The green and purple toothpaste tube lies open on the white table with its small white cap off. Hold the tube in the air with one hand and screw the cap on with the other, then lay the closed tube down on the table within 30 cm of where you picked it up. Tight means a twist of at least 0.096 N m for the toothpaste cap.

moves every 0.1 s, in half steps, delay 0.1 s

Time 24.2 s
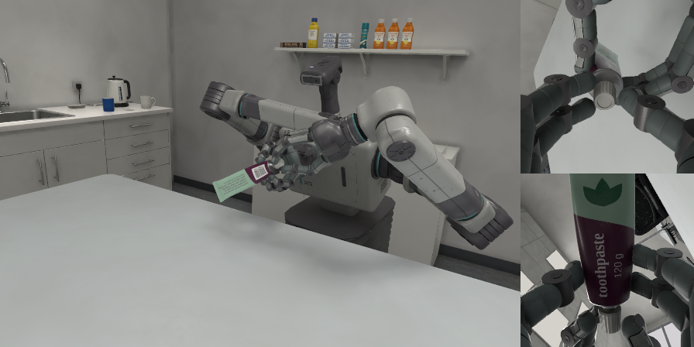C516 R507556441437501422542584467028t500477644i512524646m488522645e473530544 L516551436422552536560577520017t500518645i512484646m488484647e629580441

hold
L499498504t500498500i500502500m500503500
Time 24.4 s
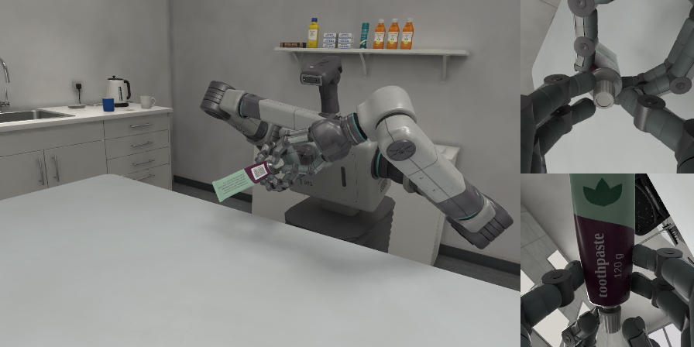C516 R506556441437501422542584467028t500477644i512524646m488522645e473530544 L516551436422552536560577520017t500518645i512484646m488484647e629580441

Re504494501 Lt500496500i500505500m500505500
Ri500475490m500480493
Lt500500501i500501500m500501500
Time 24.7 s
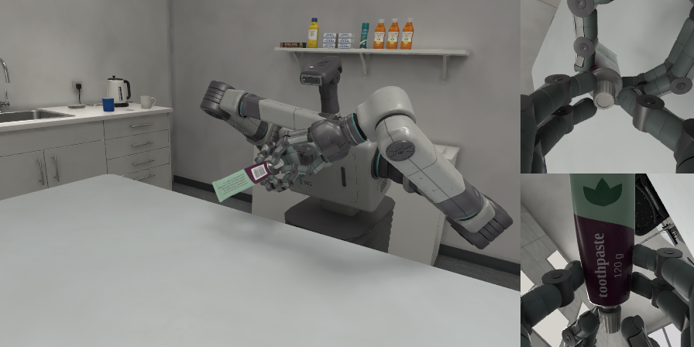C516 R507556441437501422542585467028t500477644i512524646m488522645e473528545 L515551436422552536560577520012t500515645i512486647m488486647e628580441

Rt500526490 Lt500495498i500504498m500504498
Lt500490496i500507497m500508497
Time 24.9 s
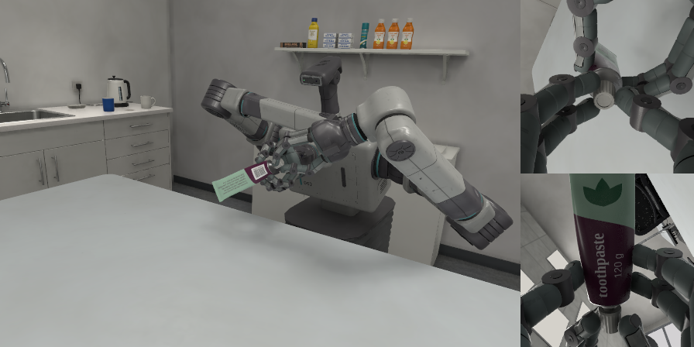C516 R507556441437501422542585467028t500477644i512524646m488522645e473528545 L516551436422552536560577520011t500515646i512487647m488487647e628580441

Re500500500 Lt500491496m500507497
Re506492501 Lt500491496i500507497m500508497
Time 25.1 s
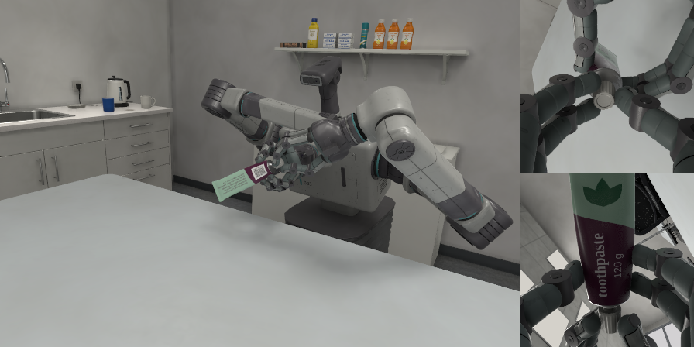C516 R507556441437501422542585467029t500477645i512524646m488522645e474528545 L515551436422552536560577520008t500513644i512488646m488488646e628580441

R499496504502500500500 L501496504494504503500t500491496i500508497
R499496504506496497500e497494506 L500496502464524517500t500490496i500509497m500509497
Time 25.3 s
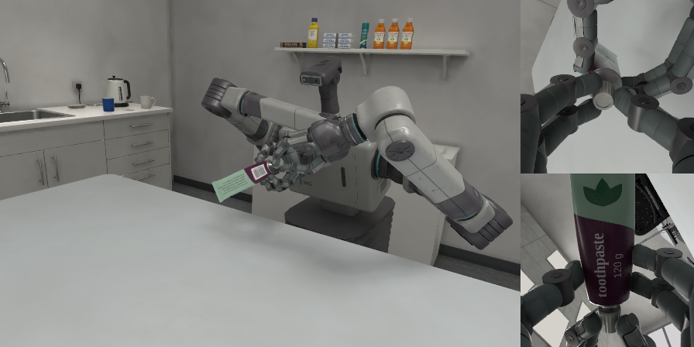C516 R507556441437501422542585467029t500477645i512524646m488522645e474527545 L515551436422552536560577519007t500512644i512488646m488489646e628580441

R498496502509494495500t500525490i500476491m500482494 L500496500429546531500
R496494502511492494500 L498496500412558540500t500489496
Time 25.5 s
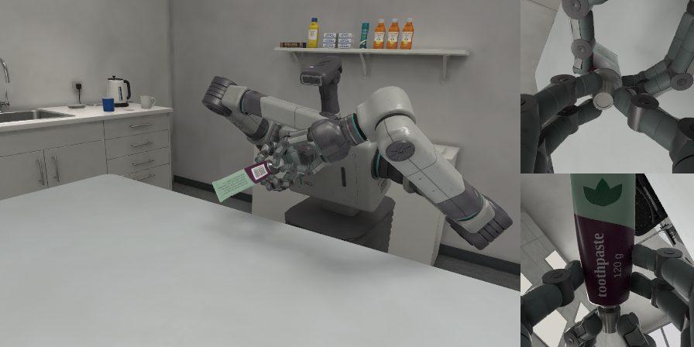C516 R507556441438504421544585470029t500477645i512524646m488522645e473526546 L515551436422552536555583500007t500512644i512489646m488489646e627581441

R497494504513492494500 L498496500409560542500
R499494504513492494500t500524490i500477491 L498496500409560542500
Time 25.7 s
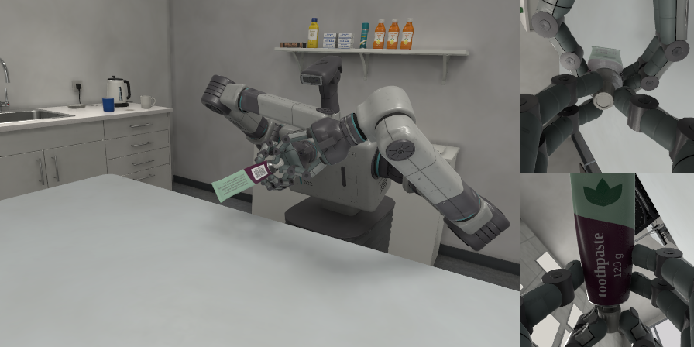C516 R506556441441509420546585475029t500477645i512524646m488522645e471526548 L515551436422552536539584462006t500512645i512489646m488489646e626582441

R499496504513492494500 L500496500409560542500
R499496504513490494500 L500496500408560540500
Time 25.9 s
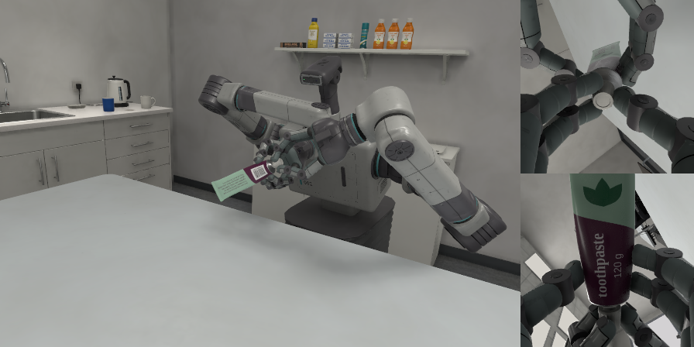C516 R506556441443514419549585481029t500477645i512524646m488522645e470526549 L515551436422552535515570431006t500512645i512489646m488489646e625583441

R498494502511490494500 L498494500410560540500t500491496i500508497
R498494502511492494500 L498494502411560542500t500492496m500508497
